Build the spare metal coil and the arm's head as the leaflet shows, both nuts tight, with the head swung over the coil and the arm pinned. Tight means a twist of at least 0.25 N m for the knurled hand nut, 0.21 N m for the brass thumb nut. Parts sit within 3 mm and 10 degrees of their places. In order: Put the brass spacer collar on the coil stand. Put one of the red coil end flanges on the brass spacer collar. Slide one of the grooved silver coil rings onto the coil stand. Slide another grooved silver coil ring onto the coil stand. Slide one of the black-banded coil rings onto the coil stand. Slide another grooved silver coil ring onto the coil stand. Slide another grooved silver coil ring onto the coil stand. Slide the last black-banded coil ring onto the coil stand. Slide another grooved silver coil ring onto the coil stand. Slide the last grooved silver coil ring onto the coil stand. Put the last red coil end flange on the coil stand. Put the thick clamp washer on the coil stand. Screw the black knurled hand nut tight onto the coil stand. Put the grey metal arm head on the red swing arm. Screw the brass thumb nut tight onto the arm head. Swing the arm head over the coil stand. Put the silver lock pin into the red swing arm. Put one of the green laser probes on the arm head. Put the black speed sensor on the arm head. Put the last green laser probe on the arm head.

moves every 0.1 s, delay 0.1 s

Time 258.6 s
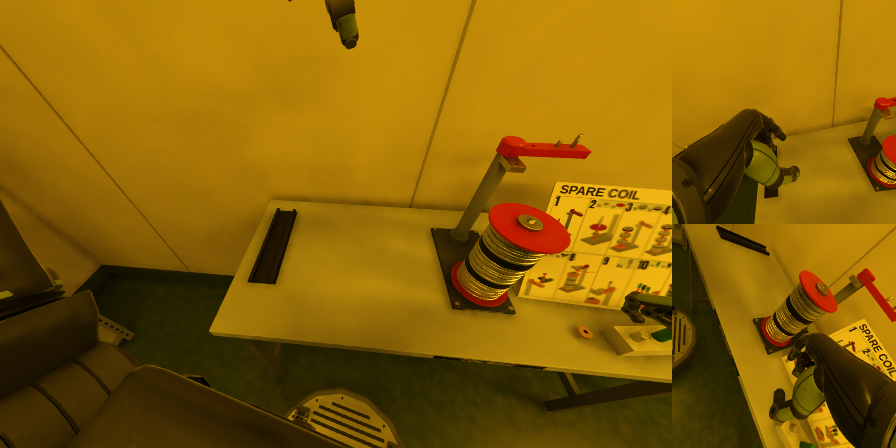C545 R626595280500600500447500585030t516516607i516579607m506543574r490540566l479539559e626548188 L502505319537592512513508401029t515484625i515423625m506457574r490459566l479461560e420497299 E517545

hold
hold
hold
hold
B500498501
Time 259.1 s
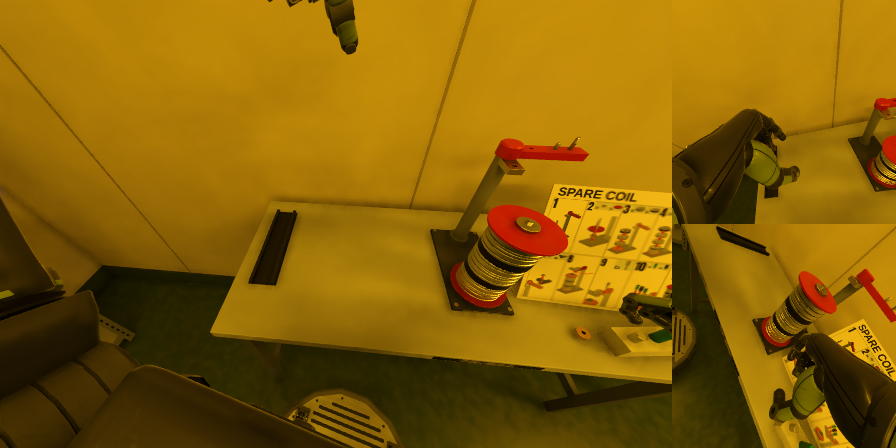C545 R626595280500600500447500585030t516516607i516579607m506543574r490540566l479539559e626548188 L502505319537592512513508401029t515484625i515423625m506457574r490459566l479461560e419497299 E517545

B499493504
B498486507
B497479511
R502500499500500501500 B497472515
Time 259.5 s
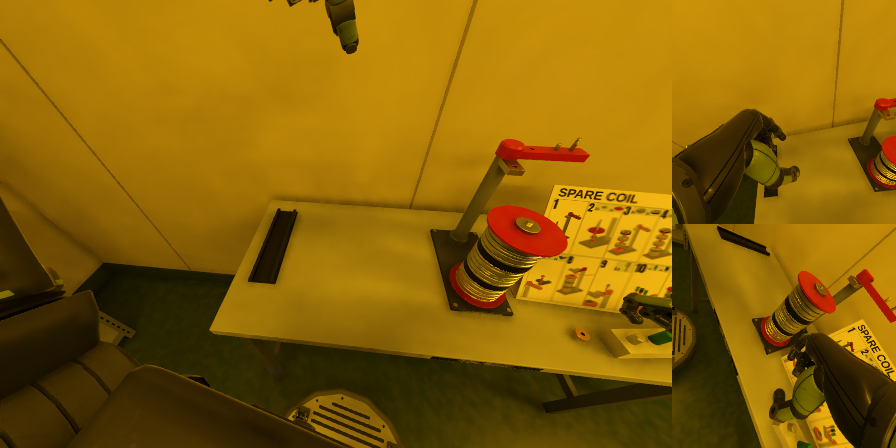C546 R626594279501600500447501585030t516516607i516579607m506543574r490540566l479539559e629548187 L502505319537592512513508401029t515484625i515423625m506457574r490459566l479461560e422497297 E517545

B496465519
B495459522
B495455525
B495450527
